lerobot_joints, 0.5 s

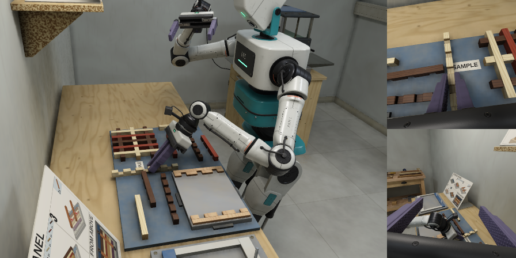R joints 72 15 -31 126 -113 77 33, 395 86 435, 38 89 -23, 90 -42 -12, 128. L joints 28 44 -28 116 -150 84 40, 551 285 33, 61 3 -79, 5 -100 0, 15. Torso joints 362. Base. Camera 686 1284 706, -23 -86 -46, -97 23 6
{"right_j1.pos": 72.5, "right_j2.pos": 15.5, "right_j3.pos": -31.1, "right_j4.pos": 125.6, "right_j5.pos": -113.4, "right_j6.pos": 76.6, "right_j7.pos": 33.0, "right_grip.pos": 100, "left_j1.pos": 27.6, "left_j2.pos": 44.2, "left_j3.pos": -27.9, "left_j4.pos": 116.2, "left_j5.pos": -149.5, "left_j6.pos": 84.2, "left_j7.pos": 40.2, "left_grip.pos": 12, "t1.pos": 361.8, "forward.pos": 0.0, "left.pos": 0.0, "turn_left.pos": 0.0}

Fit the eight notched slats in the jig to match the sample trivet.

{"right_j1.pos": 72.4, "right_j2.pos": 15.5, "right_j3.pos": -31.1, "right_j4.pos": 125.7, "right_j5.pos": -113.4, "right_j6.pos": 76.6, "right_j7.pos": 33.0, "right_grip.pos": 100, "left_j1.pos": 34.1, "left_j2.pos": 44.5, "left_j3.pos": -27.1, "left_j4.pos": 120.4, "left_j5.pos": -147.8, "left_j6.pos": 95.7, "left_j7.pos": 46.4, "left_grip.pos": 0, "t1.pos": 362.5, "forward.pos": -0.1, "left.pos": 0.1, "turn_left.pos": 0.0}
